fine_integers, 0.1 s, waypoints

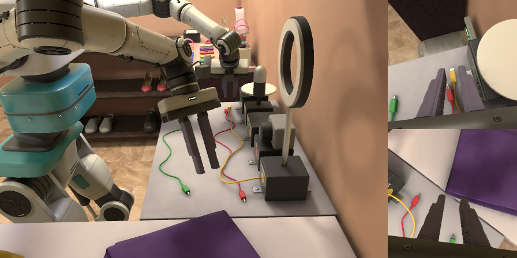R 505 -277 122, 26 -42 -87, -85 -52 0, 26. L 582 285 67, 4 50 -87, 100 -8 0, 23. Base. Camera 527 -859 529, -7 88 -47, 100 5 -5
50484,-27740,12224,24565,-13716,6557,2641,58153,28543,6704,-20091,-18535,-5379,2276,0,0,0

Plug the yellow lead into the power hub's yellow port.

50482,-27741,12223,24591,-13688,6571,2641,57993,28764,2803,-20098,-18561,-5413,2276,-21,-1,-2
